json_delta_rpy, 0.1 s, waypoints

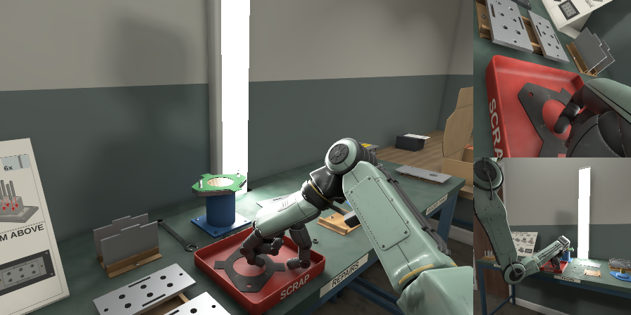R 537 47 3, 9 -2 -100, 40 92 1, 25, tips 22 25 129, 22 87 131, 8 52 89, -13 48 79. Base. Camera 54 292 396, 91 -30 -28, -32 -95 0

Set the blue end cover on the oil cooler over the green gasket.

{"arm": {"position": {"x": 0.0, "y": 0.0, "z": 40.0}, "rotation": {"roll": 1.4, "pitch": -0.6, "yaw": -5.7}, "grip": 0.23, "thumb": {"thumb_x": 0.1, "thumb_y": -0.4, "thumb_z": 0.0}, "index": {"index_x": 0.1, "index_y": 0.1, "index_z": -0.4}, "middle": {"middle_x": 0.0, "middle_y": 0.1, "middle_z": -0.2}, "ring": {"ring_x": 0.0, "ring_y": 0.0, "ring_z": -0.3}}, "base": {"forward": -0.1, "left": 0.0, "turn_left": 0.0}}
